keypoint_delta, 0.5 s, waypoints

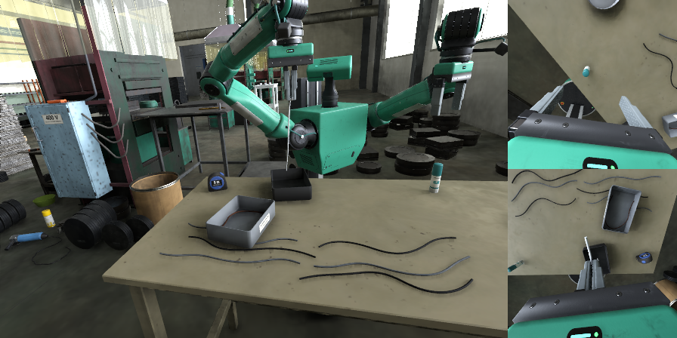R 94 55 698, 0 100 -1, -100 0 7, 3. L 538 126 734, 0 100 0, -85 0 -52, 110. Camera 398, -3 34 94, 100 8 0

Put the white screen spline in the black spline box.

R499501510503499504494499503 L500500500500500500500500500
